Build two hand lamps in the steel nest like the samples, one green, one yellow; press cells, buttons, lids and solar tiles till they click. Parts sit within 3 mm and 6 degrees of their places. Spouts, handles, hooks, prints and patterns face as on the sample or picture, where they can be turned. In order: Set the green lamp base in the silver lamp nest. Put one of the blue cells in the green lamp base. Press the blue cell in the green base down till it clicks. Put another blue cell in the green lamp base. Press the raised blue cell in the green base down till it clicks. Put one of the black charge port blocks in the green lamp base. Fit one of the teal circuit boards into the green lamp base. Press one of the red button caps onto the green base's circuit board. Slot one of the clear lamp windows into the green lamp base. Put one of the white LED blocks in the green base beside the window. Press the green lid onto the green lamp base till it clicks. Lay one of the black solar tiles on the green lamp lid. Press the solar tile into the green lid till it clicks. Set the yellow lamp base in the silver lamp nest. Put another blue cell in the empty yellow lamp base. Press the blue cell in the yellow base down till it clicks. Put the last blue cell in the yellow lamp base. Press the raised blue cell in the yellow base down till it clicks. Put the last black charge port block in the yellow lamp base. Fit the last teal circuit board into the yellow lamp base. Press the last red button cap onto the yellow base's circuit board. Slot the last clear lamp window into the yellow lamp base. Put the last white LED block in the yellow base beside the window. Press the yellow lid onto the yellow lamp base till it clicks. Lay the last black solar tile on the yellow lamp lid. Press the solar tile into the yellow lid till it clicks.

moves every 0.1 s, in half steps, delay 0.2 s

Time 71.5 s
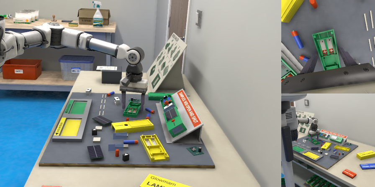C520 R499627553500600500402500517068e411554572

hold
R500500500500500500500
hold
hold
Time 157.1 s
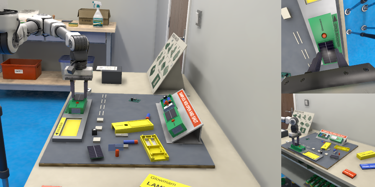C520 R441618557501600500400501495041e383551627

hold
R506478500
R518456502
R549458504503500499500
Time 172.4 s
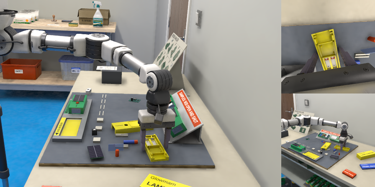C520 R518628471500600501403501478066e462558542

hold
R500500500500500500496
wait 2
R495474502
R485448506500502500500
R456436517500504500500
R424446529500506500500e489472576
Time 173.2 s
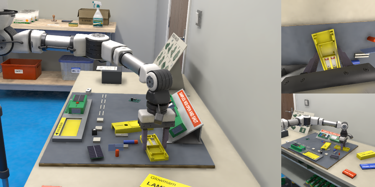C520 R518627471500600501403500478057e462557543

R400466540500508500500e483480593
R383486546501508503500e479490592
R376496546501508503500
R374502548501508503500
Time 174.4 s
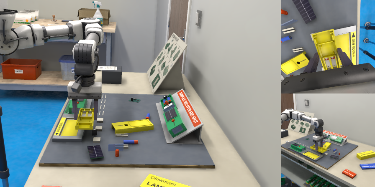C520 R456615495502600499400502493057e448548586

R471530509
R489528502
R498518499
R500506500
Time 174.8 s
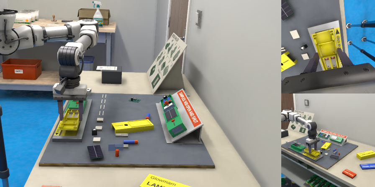C520 R444619500501600499400501495057e445551591

hold
hold
R500502500
R502506501
R502510501498500499500
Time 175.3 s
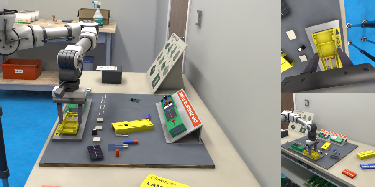C520 R444621500501600499400501495057e445552591

R501510498
R500510500
R500510500
R500508500
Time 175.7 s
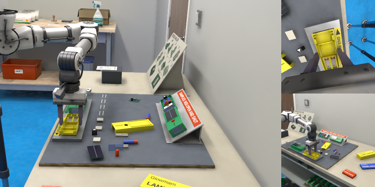C520 R444623500501600499400501495057e445553591

R500508500
R500506500
hold
hold
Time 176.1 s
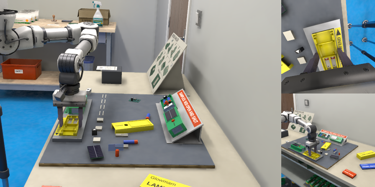C520 R444625500501600499400501495057e445554591

R500502500500500500510
hold
hold
hold
R500500500
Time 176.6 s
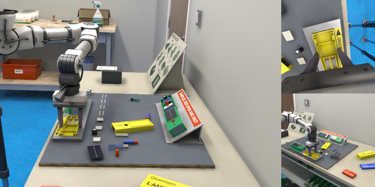C520 R444625500501600499400501495062e445554591

hold
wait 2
R510478497
R526458492
R560460480500498500500
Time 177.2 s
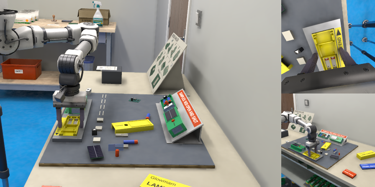C520 R444625500501600499400501495067e445554591

R591476468500494500494
R615490461500492500500
R624496460500492500500
R624500458501492498500
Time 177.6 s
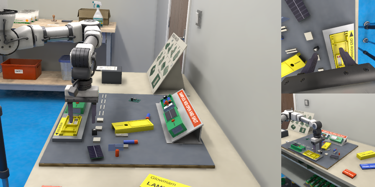C520 R458618495501600499400501492067e447550587

R622502459501494498500e532514437
R612504462501494498500
R600508467501494498500
R579518474
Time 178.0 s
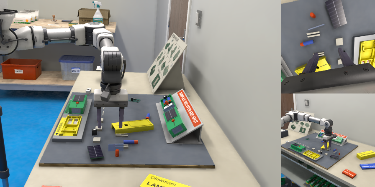C520 R483618486500600500401500487061e454551575

R556528483501498498500
R532532492
R512528496498498499500
hold
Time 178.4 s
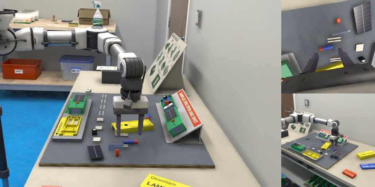C520 R498622482500600501401500485061e458554564

R499506502
hold
hold
R500510500
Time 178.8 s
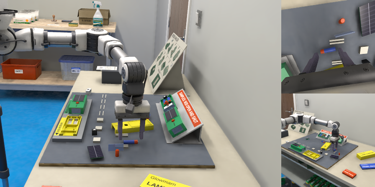C520 R498625482500600500401500484061e459556563

R500516500501502498500
R500518500
R500510500
R500506500
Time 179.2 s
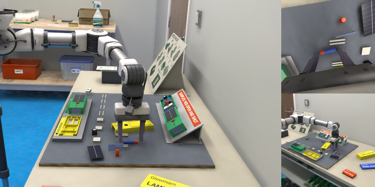C520 R498627482501600500401501485061e459557563

hold
R500500500500500500483
hold
hold
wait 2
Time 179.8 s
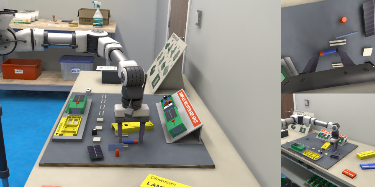C520 R498629482501600500401501485061e459558563

hold
hold
hold
R496474501500508500500
R488448504500518500500
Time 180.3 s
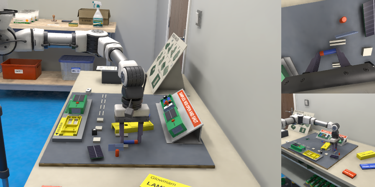C520 R498629482501600500401501485049e459558563

R467436516500540500500
R446442528501560503500
R426460536501570503500
R417478539499572502500
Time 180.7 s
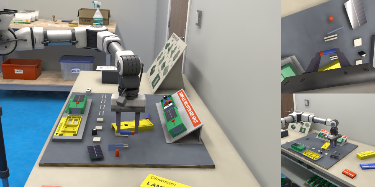C520 R494619484502600500400502505049e458553566

R412494542499572502500
R411498543502572501500
R411502543502572501500
R411500543499572502500
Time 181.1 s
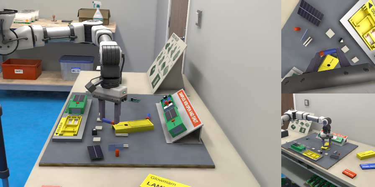C520 R477614492501600500416501554049e452549579

R411500543499570502500
R412502542501570503500
R414504540502570501500
R419508540500566500500e464512545
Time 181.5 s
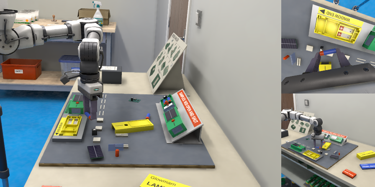C520 R459614501501600499453501588049e445549590

R434518532499548502500e469516536
R452526524499530502500
R475530512501514503500
R492524504
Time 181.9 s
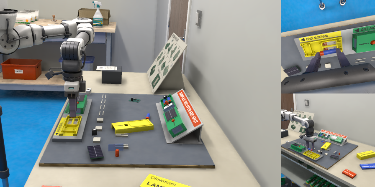C520 R444617508501600499491501600049e438550599

R498518499
hold
hold
hold
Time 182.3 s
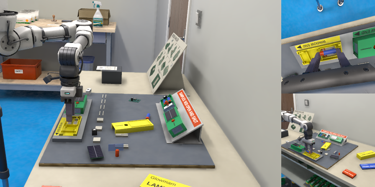C520 R442621509500600499495501600049e437552600

R500502500
R500506500
R500510500
R500510500
R500510500
R500510500
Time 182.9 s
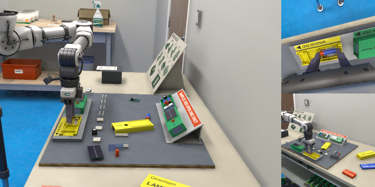C520 R442622509500600499495501600049e437553600

hold
R500504500
R500502500
hold
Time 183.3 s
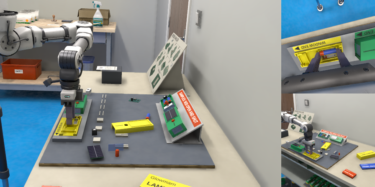C520 R442624509500600499495501600049e437554600

hold
R500502500500500500510
R500502500500500500506
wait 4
R500494500
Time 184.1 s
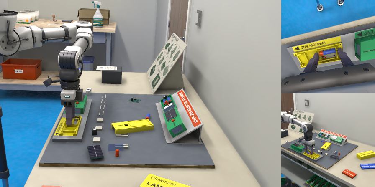C520 R442624509500600499495501600059e437554600

R500482500
R500476500
R500482500
R500492500
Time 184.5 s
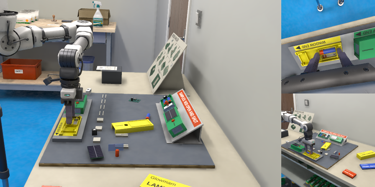C520 R442622509500600499495501600055e437553600

hold
hold
R500500500500500500469
hold
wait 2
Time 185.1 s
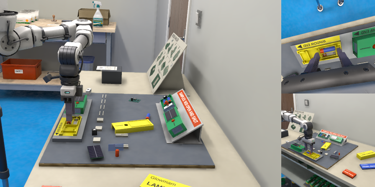C520 R442620509500600499495501600055e437552600

hold
hold
R500502500
R500508500
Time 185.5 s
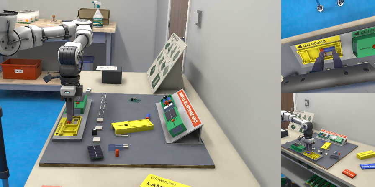C520 R442620509500600499495501600025e437552600

R500516500
R500520500
R500520500
R500520500
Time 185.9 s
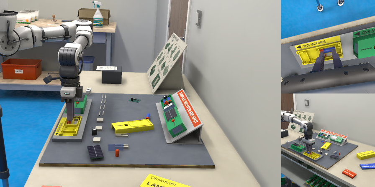C520 R442622509500600499495501600024e437552600

R500518500
R500520500
hold
hold
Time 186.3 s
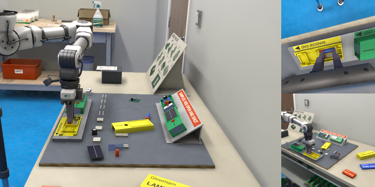C520 R442623509501600499495501600024e437553600

R504492501
R513468505
R547460516500504500500
R581468530500506500537
R603484538500508500500
R609494540500510500500e490504511
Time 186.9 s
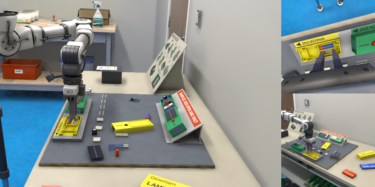C520 R446619511500600500496501600024e436550601

R607500539501510498500e496508505
R607500539501510498500e503506499
R608500537501510498500
R608500537500510500500
